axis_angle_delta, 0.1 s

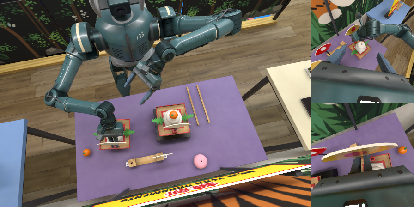R 563 -170 196, 58 -9 -81, -15 -99 0, 9. L 408 -16 395, 37 -70 -61, -88 -47 1, 92. Base. Camera 705 23 1020, -35 5 -94, 21 98 -3

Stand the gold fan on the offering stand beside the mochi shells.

right position: -0.3 -0.1 -0.4; rotation: -0.40 0.61 -0.68 0.9; gripper: 0.7
left position: 0.0 0.0 0.0; rotation: 0.62 -0.35 0.70 0.1
base: 0.0 0.0 0.0
